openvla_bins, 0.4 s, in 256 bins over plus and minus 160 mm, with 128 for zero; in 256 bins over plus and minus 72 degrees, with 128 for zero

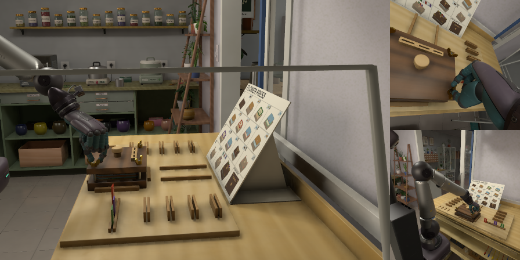R -272 76 1108, 1 97 23, 96 5 -27, 0, tips 7 40 121, 17 61 125, 7 44 66, -10 41 59, -21 41 53. Base. Camera 427, -1 -97 -23

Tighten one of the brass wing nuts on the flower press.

128 128 128 128 138 130 11 128 127 128 128 130 129 128 128 132 128 127 131 128 127 130 128 128 128
